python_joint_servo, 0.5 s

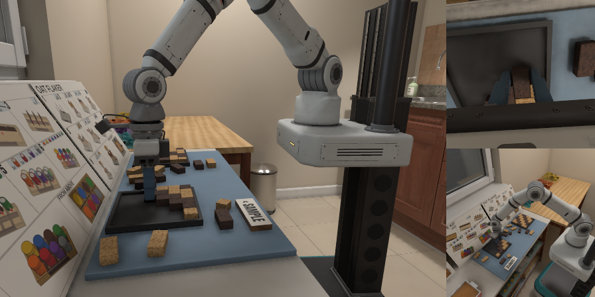R joints -35 51 90 0 40 27, 552 342 40, 0 0 -100, 14 -99 0, 31. Torso joints 488. Camera 432 945 278, -6 -97 -23, -100 6 1
arm.servo_j([-0.606, 0.882, 1.565, 0.002, 0.693, 0.468])
arm.gripper.move(0.031)
torso.move(0.488)

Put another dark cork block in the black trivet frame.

arm.servo_j([-0.580, 0.833, 1.580, 0.003, 0.729, 0.433])
arm.gripper.move(0.032)
